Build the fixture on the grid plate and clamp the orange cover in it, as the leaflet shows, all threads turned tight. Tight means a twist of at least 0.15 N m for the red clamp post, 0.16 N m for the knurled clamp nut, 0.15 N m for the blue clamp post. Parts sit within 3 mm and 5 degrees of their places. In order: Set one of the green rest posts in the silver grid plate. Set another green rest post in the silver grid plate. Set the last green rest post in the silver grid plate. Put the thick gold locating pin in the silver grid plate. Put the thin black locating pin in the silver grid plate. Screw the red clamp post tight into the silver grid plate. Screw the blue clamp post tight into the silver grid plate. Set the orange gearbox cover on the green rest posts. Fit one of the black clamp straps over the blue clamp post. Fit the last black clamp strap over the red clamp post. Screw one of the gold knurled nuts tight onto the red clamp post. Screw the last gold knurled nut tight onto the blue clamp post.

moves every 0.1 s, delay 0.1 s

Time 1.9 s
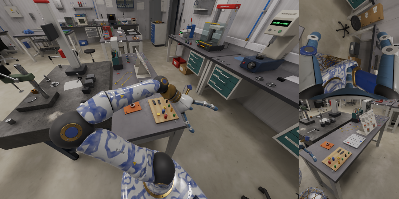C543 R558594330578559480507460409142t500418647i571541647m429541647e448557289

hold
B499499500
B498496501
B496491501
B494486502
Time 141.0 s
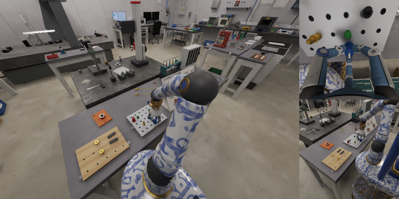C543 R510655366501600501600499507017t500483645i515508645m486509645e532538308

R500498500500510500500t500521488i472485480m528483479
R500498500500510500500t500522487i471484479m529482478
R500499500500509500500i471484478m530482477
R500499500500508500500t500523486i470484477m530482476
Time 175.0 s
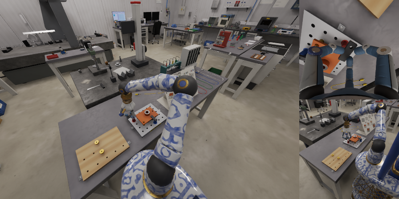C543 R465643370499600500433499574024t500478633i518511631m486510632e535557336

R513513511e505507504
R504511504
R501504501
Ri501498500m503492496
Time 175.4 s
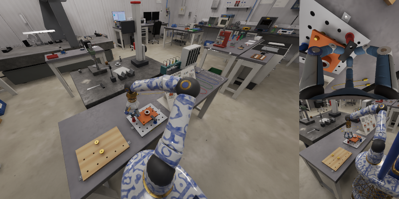C543 R470647375499600500433500574024t500478633i518512631m486510632e539560337

hold
R500500500
R500501499498497505500
R501502499496495510500
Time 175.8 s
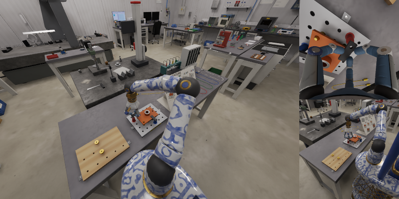C543 R470647375500600500433500574024t500478633i519512631m486510632e539560337

R502502500497496508500
R500502500
R499504500
R500506500
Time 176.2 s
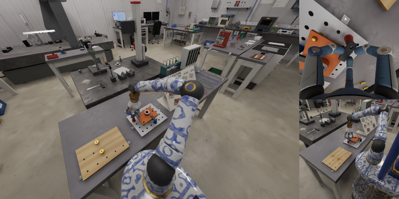C543 R470648374490599496430496571024t500478633i519512631m486510632e544563337

R500508500
R499508500t500507496i502498500
R500508500
R501507499
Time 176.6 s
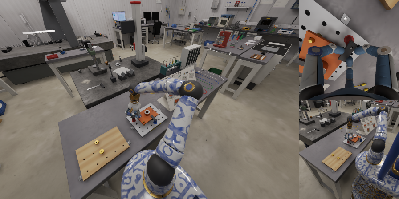C543 R470651375491599496430496571024t500478633i519512631m486510632e544564338

R500505500
R500503500
hold
hold
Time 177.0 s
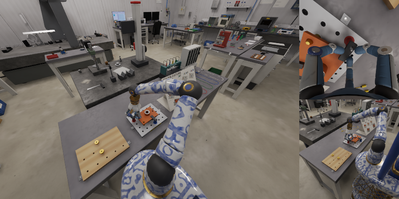C543 R470654375491599496430496571025t500478633i520512631m486510632e543565339

hold
R500500500t500503498i500499500m502496498
Rt500500501i499500500m501500500
Rt500499500i501501500m499501500
Rt500498500i502501500m498501500
